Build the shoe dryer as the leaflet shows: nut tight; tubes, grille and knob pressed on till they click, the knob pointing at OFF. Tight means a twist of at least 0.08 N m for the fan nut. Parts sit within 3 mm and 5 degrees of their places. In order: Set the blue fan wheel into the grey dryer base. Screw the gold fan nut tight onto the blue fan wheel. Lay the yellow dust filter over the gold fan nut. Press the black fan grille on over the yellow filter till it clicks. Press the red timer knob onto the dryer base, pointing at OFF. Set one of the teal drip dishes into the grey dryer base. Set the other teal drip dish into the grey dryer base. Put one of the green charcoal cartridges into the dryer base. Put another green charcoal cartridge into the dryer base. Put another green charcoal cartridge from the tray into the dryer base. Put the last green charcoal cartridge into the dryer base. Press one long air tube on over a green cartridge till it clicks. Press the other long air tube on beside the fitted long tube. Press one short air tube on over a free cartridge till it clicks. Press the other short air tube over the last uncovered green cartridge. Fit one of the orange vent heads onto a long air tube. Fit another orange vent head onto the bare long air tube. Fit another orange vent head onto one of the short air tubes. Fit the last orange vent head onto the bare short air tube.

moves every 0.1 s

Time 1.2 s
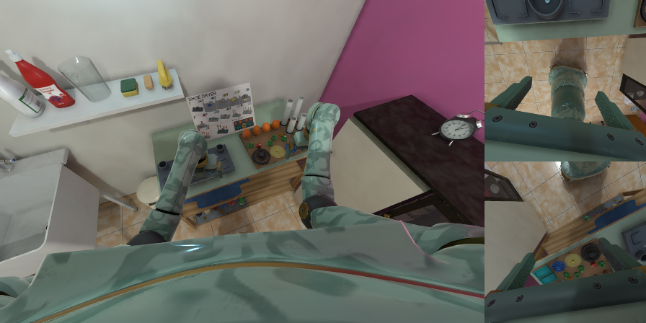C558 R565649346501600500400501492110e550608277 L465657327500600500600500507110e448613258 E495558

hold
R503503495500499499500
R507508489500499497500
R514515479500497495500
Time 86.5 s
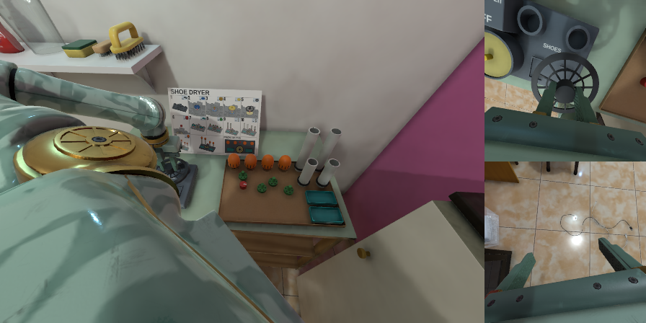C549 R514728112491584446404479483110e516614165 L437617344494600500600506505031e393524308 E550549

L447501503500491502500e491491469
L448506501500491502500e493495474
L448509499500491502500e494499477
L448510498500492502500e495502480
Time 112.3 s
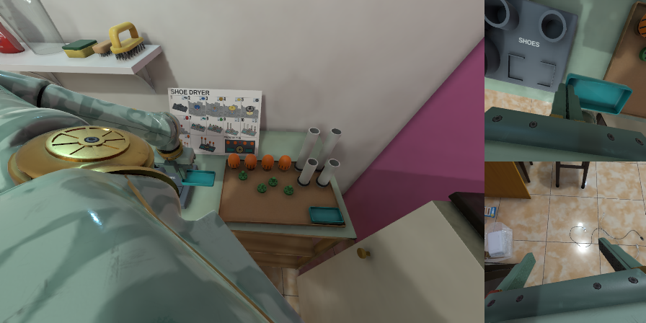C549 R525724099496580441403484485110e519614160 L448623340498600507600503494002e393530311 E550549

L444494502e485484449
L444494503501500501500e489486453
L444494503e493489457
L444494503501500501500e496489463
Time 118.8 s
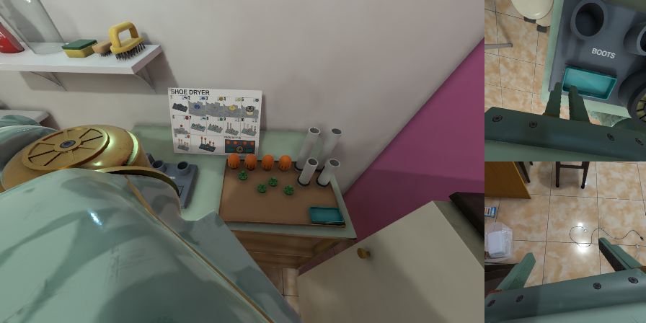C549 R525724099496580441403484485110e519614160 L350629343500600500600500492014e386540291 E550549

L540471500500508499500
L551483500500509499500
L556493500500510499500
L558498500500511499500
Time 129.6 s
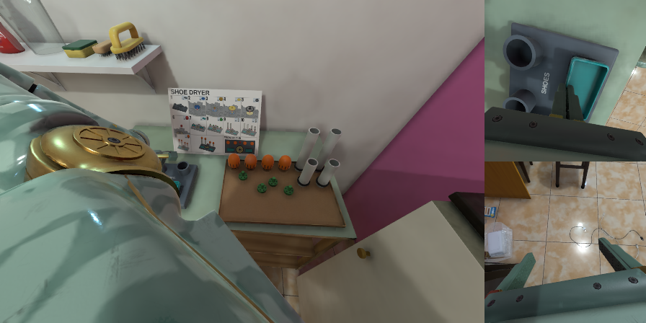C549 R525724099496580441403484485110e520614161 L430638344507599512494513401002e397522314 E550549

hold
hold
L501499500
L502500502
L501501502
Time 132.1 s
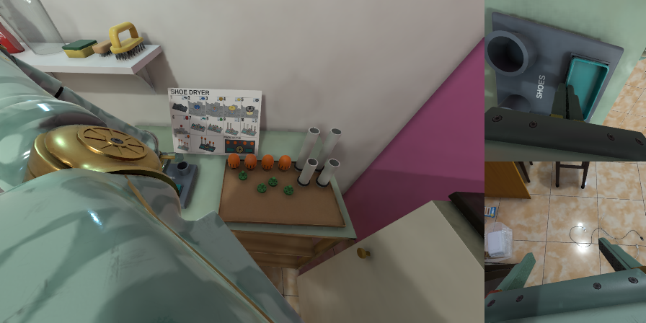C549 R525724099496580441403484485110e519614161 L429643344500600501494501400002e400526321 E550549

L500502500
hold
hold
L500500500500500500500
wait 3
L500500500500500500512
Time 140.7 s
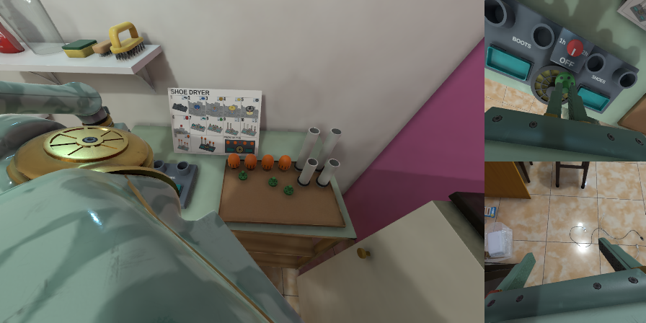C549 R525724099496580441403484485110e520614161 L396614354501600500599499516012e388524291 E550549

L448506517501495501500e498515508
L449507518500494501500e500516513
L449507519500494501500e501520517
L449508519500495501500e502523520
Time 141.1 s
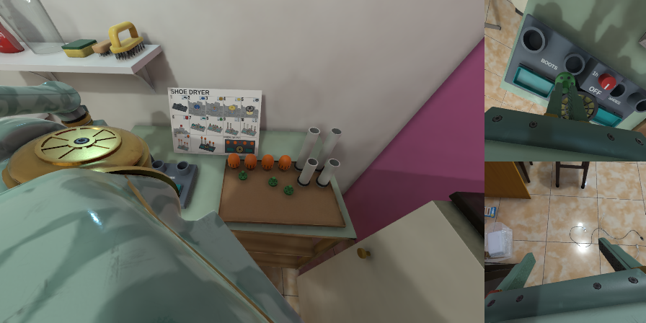C549 R525724099496580441403484485110e519614161 L374617361501600500597499524012e388532296 E550549

L450509519501495501500
L453511518501496502500
L457513516500496502500
L470514512
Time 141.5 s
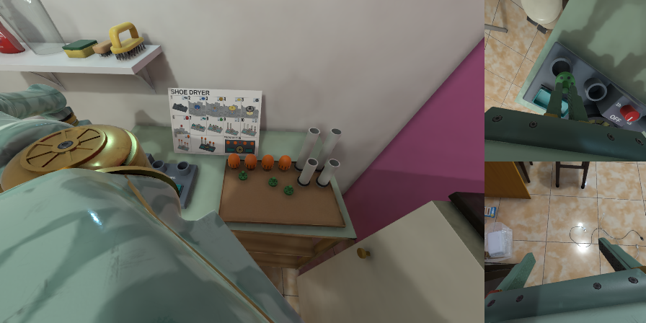C549 R525724099496580441403484485110e520614160 L355623368501600501595499530012e391543307 E550549

L484513508500498501500
L494508504
L499503502
hold
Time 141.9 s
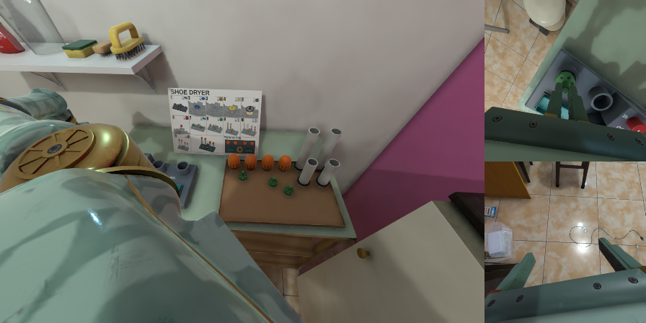C549 R525724099496580441403484485110e520614161 L353626369500600501595500531012e394549313 E550549

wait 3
L501499500
hold
L501499500
hold
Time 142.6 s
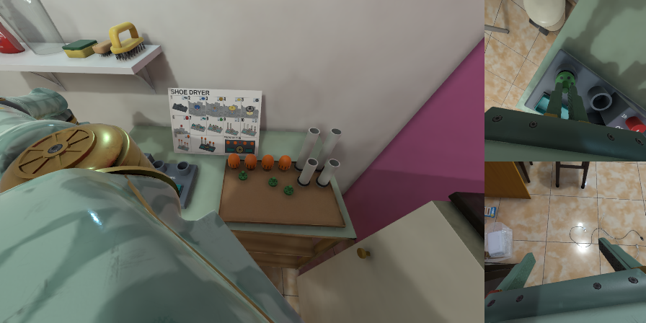C549 R525724099496580441403484485110e520614161 L353626369500600501595500531012e394549313 E550549

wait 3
L501501500
L501502500
L501504500500501500500
L500504500
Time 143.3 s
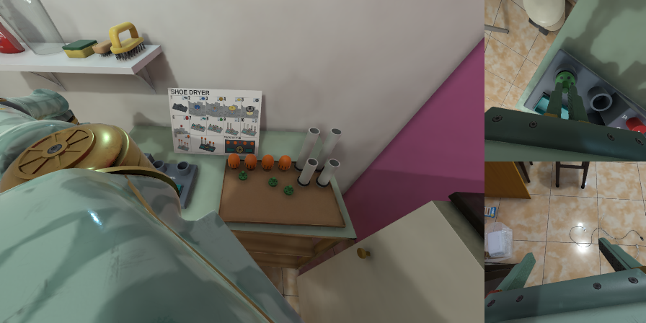C549 R525724099496580441403484485110e520614161 L354627369500600501595500531012e394549313 E550549

L500505500
L500505500
L500505500
L500505500
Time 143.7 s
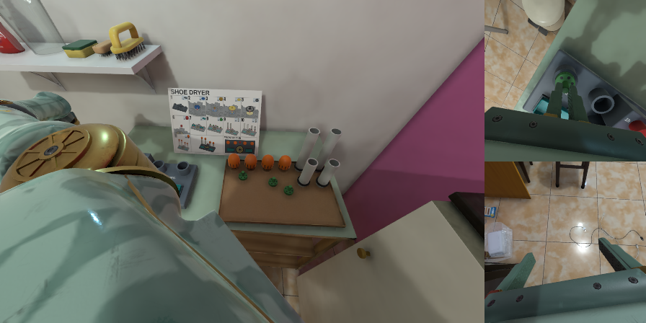C549 R525724099496580441403484485110e520614161 L354629369500600501595500530012e394551314 E550549

L500505500
L500504500
L500504500
L500505500
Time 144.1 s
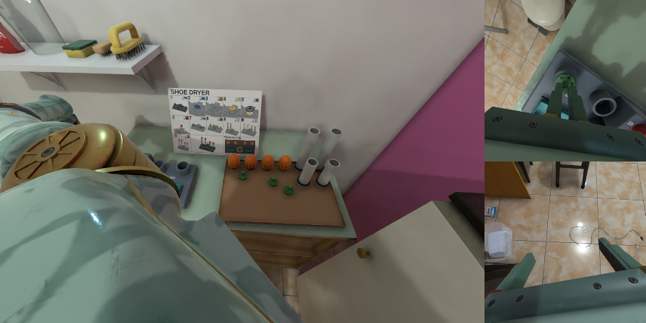C549 R525724099496580441403484485110e520614161 L353631369500600500595500530012e395552315 E550549

L500505500501500500500e500509498
Re498500500 L500505500
L500505500
L500505500
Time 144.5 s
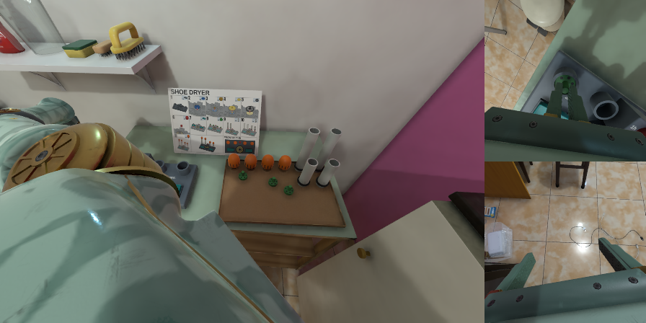C549 R525724099496580441403484485110e519614161 L353634369500600501595499530012e395555314 E550549

L500505500
L500505500
L500505500
L500505501e503509502
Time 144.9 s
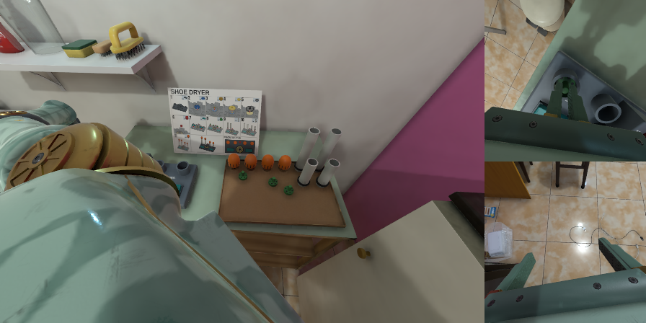C549 R525724099496580441403484485110e519614160 L353636369500600501595499530012e396557315 E550549

L500505501e504510501
L499505500e503509502
L499505500e503507502
L500504500
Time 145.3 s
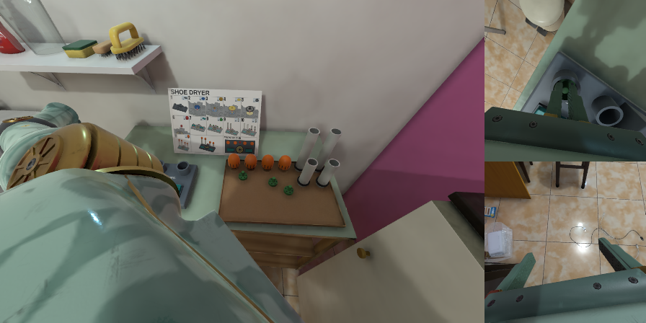C549 R525724100496580441403484485110e519614161 L353638369501600501595499530012e397561316 E550549

hold
hold
L500501501
hold
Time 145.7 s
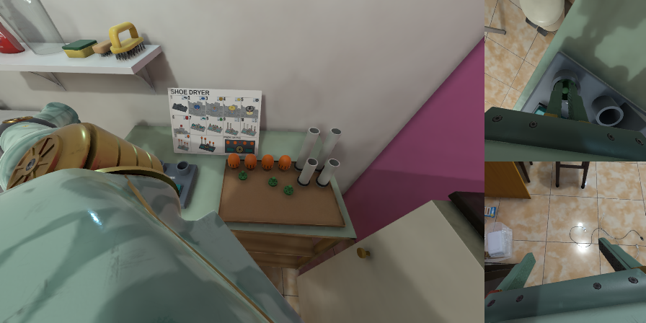C549 R525724099496580441403484485110e519614161 L353638369501600501595499530012e397561316 E550549

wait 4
L500500500500500500500
hold
hold
hold
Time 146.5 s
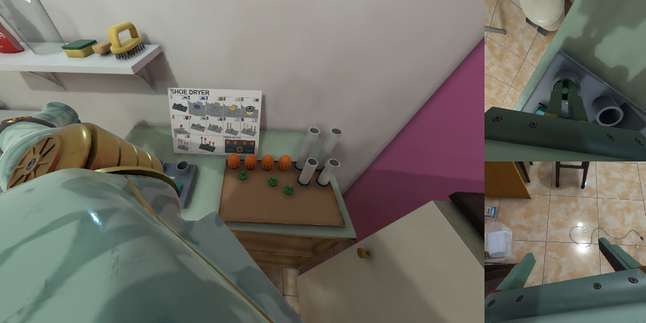C549 R525724099496580441403484485110e519614161 L353638369500600501595499530012e397560316 E550549

L500500501500500500510
L500500501500500500503
L500497500
L500490500
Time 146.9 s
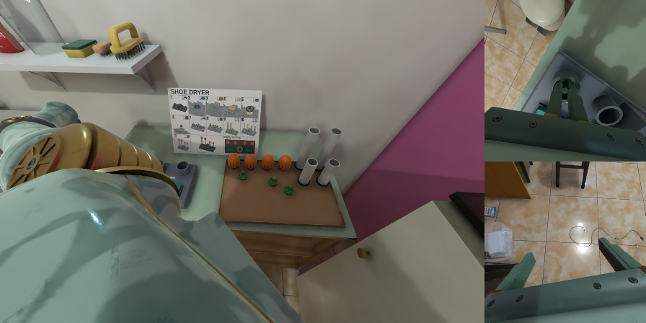C549 R525724099496580441403484485110e519614160 L353637369500600500595499530012e397560316 E550549

L505482498501500500504
L517476494500501500500
L531475490500503500500
L543479487500504500500
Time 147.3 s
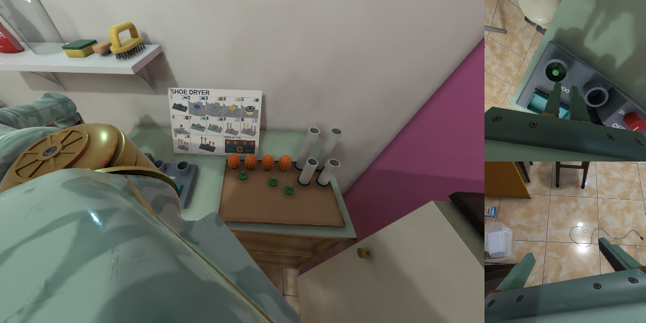C549 R525724099496580441403484485110e519614161 L362627367500600501596500528016e390551305 E550549

L550484485500504499500
L552488485500504499500
L553490485499505499503
L553491485499505499500e497486485
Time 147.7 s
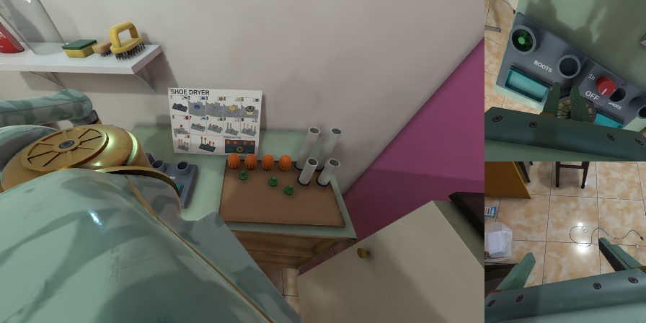C549 R525724099496580441403484485110e519614161 L383622361499600501598501521019e387541294 E550549

L553492486499505499500e498490488
L553493487500505499500
L554494488500505499500
L554495489499505499500
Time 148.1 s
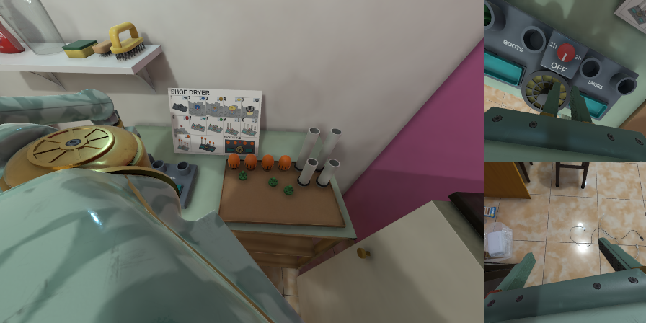C549 R525724099496580441403484485110e520614160 L405619356499600501599501515019e386536291 E550549

L555496491499505499504e503495512
L555498493500505499500e504499516
L555500494500505499500e505500521
L555501495499506499500e507501528
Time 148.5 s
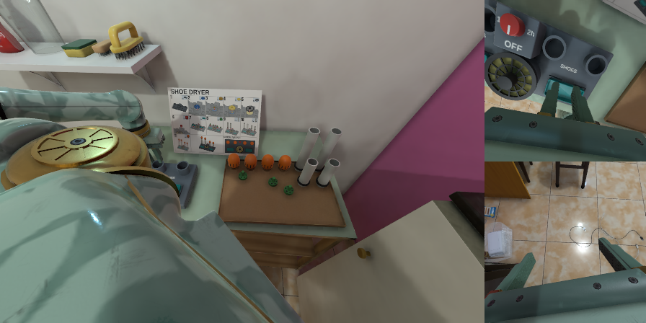C549 R525724099496580441403484485110e519613161 L427618353500600501600500507023e388534298 E550549

L554502496499506499500e510503533
L554504498500506499500e513506537
L554506500500505499504e517508541
L553508502500505500500e522512544
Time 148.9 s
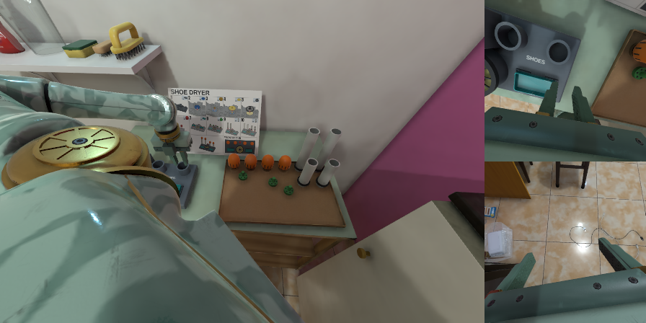C549 R525724099496580441403484485110e520614161 L450620352500600500600500499027e394536313 E550549

L553510504500506500500
L552512506500506500500
L551514507500506499503
L551515509500506499500
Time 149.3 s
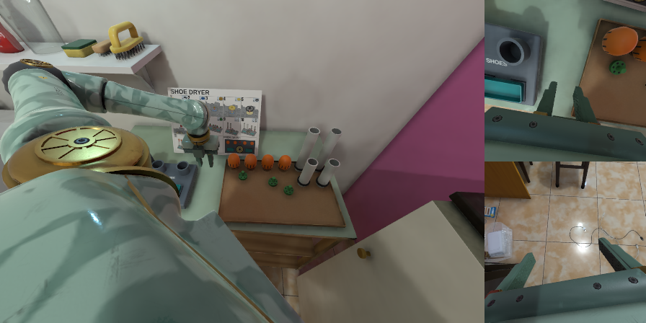C549 R525724099496580441403484485110e519613160 L472625355500600500600500491030e407541332 E550549

L551516510500505500500
L550517511500505500500
L548517510500506499500
L546516510501506499500
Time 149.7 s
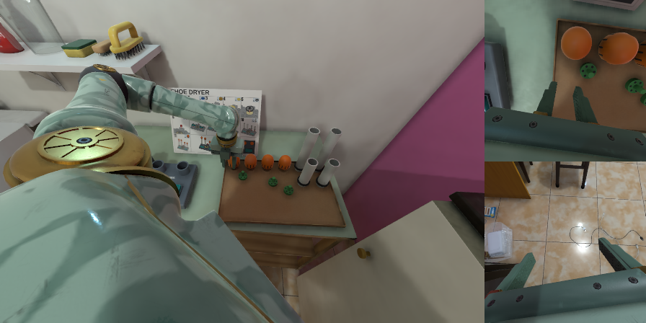C549 R525724099496580441403484485110e519613160 L492633359500600500598500483030e425548346 E550549

L540514510501505500503e540510518
L530511508
L519506505500502499500
L507503502500501499500
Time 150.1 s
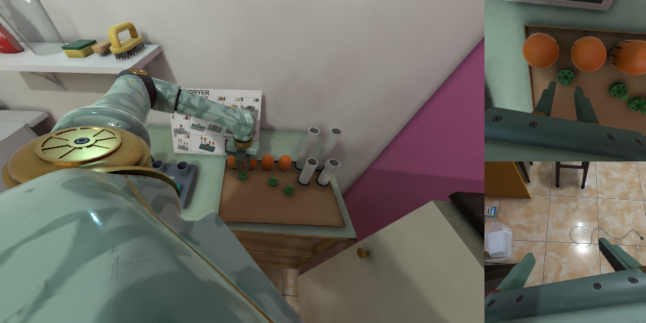C549 R525724099496580441403484485110e519614160 L504637362500600500598500479033e439552351 E550549

L501500501
hold
hold
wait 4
L499500500
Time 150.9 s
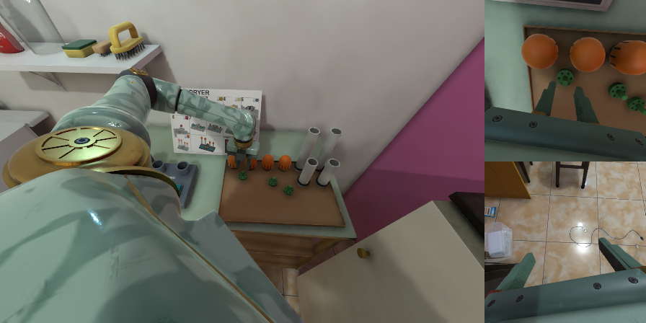C549 R525724099496580441403484485110e519614160 L504637362500600500598500478033e439552352 E550549

hold
hold
hold
L500508499
L501515498
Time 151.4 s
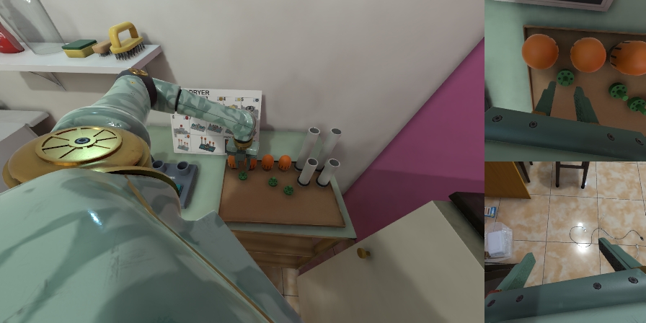C549 R525724099496580441403484485110e519614161 L504638362500600500598500479033e439552352 E550549

L501519498
L500517499
L499511500500500500500
L500503500
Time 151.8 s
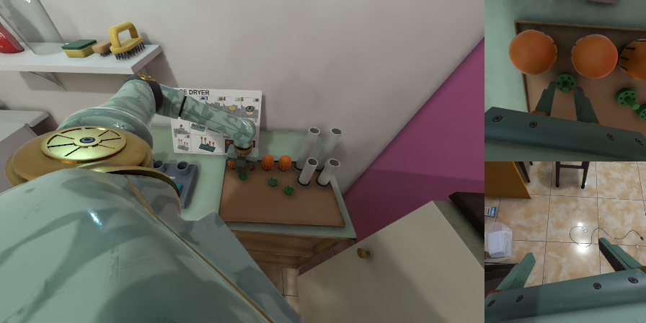C549 R525724099496580441403484485110e519614160 L504645361500600500598500478033e441555352 E550549

hold
L500499500500500500468
hold
hold
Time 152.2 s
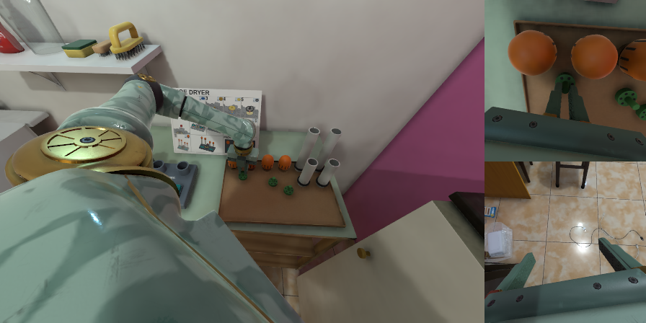C549 R525724099496580441403484485110e519614160 L504645361500600500598500478012e441555352 E550549

hold
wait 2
L499491499
L496481498
L481476494500498500500
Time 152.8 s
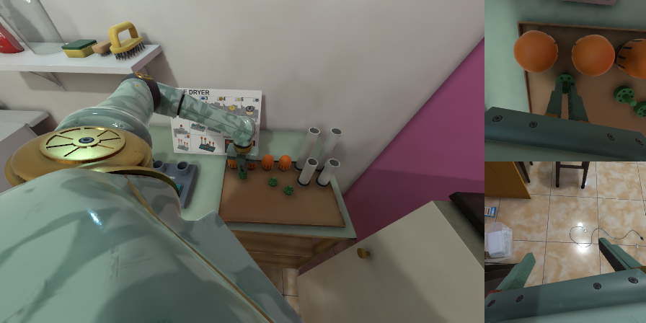C549 R525724099496580441403484485110e519614160 L503641361500600500598500478012e439554351 E550549

L464476489500496500500
L453477485500496500500
L450477484500496500500
L449478486499495501500
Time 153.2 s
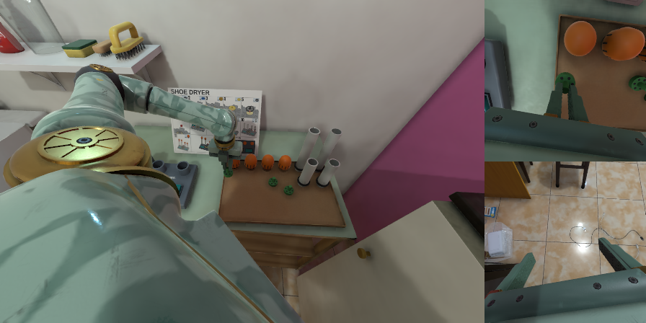C549 R525724099496580441403484485110e519614160 L486631356501600501599500484012e421547344 E550549

L448479487499495501500
L447480489499495501500e455484459
L446481491500495500500
L446483494500495500500
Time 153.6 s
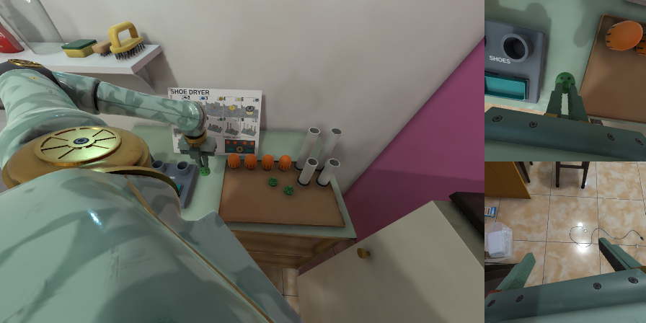C549 R525724099496580441403484485110e519613160 L464623351500600501600500491012e402540327 E550549

L445484497500495501500
L445485501500495501500e475487453
L444486503500495501500e479492454
L445487505500495500500e485494459
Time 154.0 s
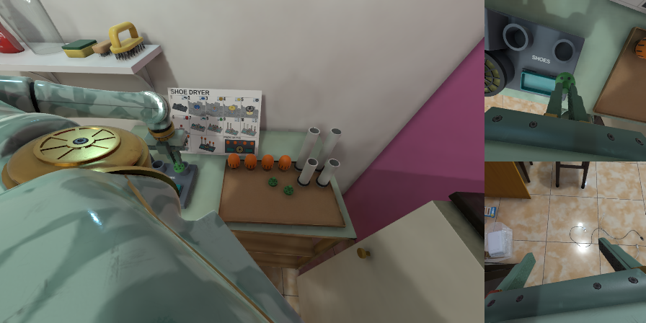C549 R525724099496580441403484485110e520614160 L441617351500600501600500498012e391534307 E550549

L445488507500495500500e489495464
L445489511500495501500e493497472
L445491513500496501500e495499479
L445492515500496501500e497501486
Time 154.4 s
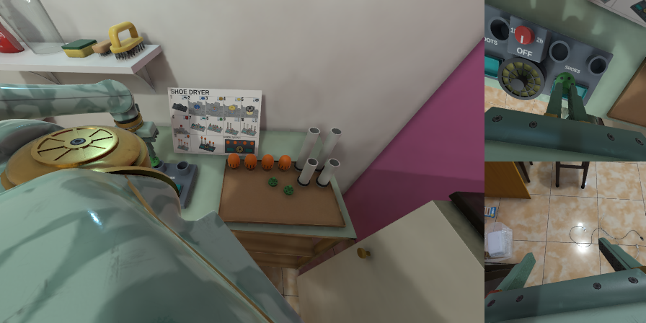C549 R525724099496580441403484485110e519614161 L418612355500600500600500505012e387533294 E550549

L445493516500495501500e498503492
L446494518500495501500e499505499
L447496519501496500500e500507504
L449504519501496501500e501511510
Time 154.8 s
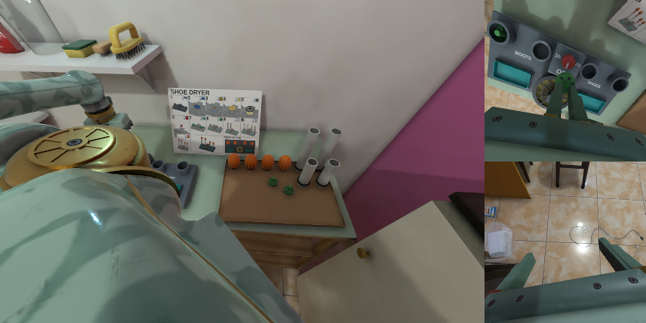C549 R525724099496580441403484485110e519614160 L395610362501600500599499511012e387535293 E550549

L454514517500496501500e502515514
L466525513500497501500e503517516
L478532509e503520513
L490530505
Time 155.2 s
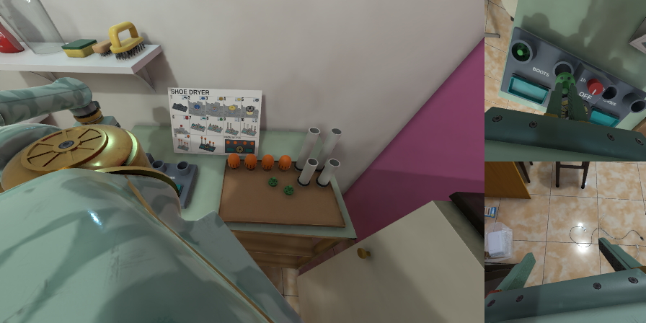C549 R525724099496580441403484485110e519613160 L380619367501600500599499515012e388542299 E550549

L497523502
L500513500
hold
hold
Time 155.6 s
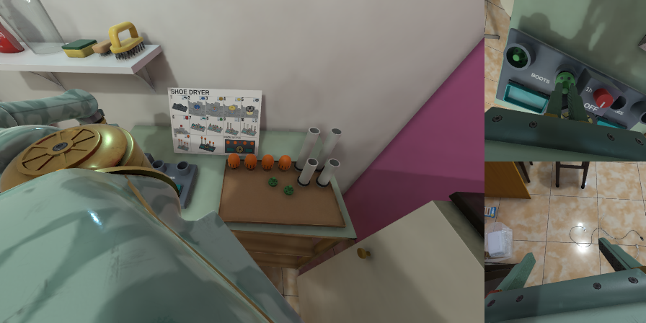C549 R525724099496580441403484485110e519614160 L379625368500600501599500515012e388545300 E550549

hold
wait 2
L501501500500499500500
hold
L500503499
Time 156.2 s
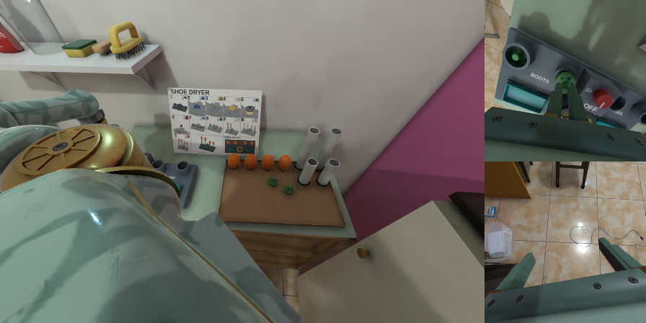C549 R525724099496580441403484485110e519614160 L379626368500600501599500516012e388545300 E550549

L500504499
L500505500
L501505501
L500505500
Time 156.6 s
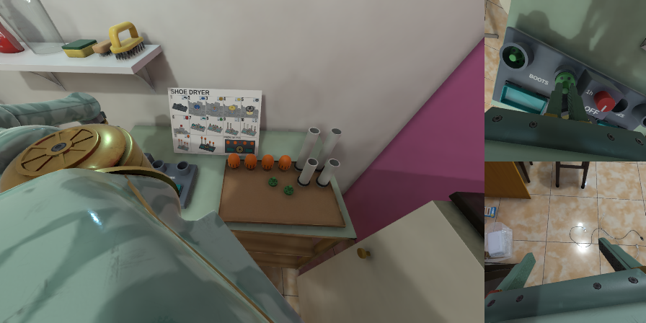C549 R525724099496580441403484485110e519614160 L380628368500600501599500516012e388546301 E550549

L500505500
L500505500
L500505500
L500505500
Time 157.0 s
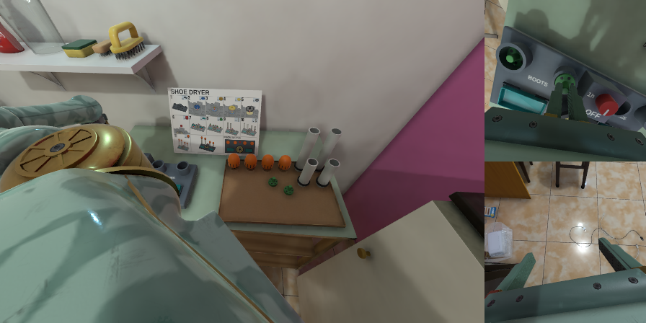C549 R525724099496580441403484485110e519614160 L380631368500600500599500516012e389547301 E550549

L500505500
L500505500
L500505500
L500505500
